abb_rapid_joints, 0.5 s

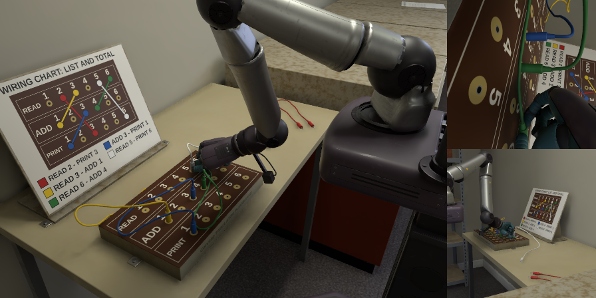R joints -30 70 -21 127 -5 -73 -38, 480 46 41, 63 -37 -68, 52 85 1, 0, tips 17 37 105, 18 61 106, 6 44 70, -10 40 62, -21 39 56. Torso joints 793. Base. Camera 4 734 612, 44 -73 -52, -85 -52 0
MoveAbsJ [-29.6,70.1,-21.3,127.5,-5.0,-73.4,-37.9], vmax, fine, tool0;
g_MoveTo 0.2;
Set_thumb [16.9,37.0,104.5];
Set_index [18.3,60.6,105.9];
Set_middle [6.5,43.6,70.3];
Set_ring [-9.6,39.9,61.7];
Set_little [-20.6,39.0,56.1];
Set_torso [793.3];
Set_base [0.0,0.0,0.0];

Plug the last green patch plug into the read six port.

MoveAbsJ [-30.6,67.5,-22.9,129.8,-6.0,-72.6,-37.6], vmax, fine, tool0;
g_MoveTo 0.0;
Set_thumb [18.4,41.7,102.3];
Set_index [19.5,53.9,104.5];
Set_middle [6.5,43.7,64.4];
Set_ring [-9.5,40.8,57.1];
Set_little [-20.9,40.3,51.9];
Set_base [-0.1,-0.1,0.0];
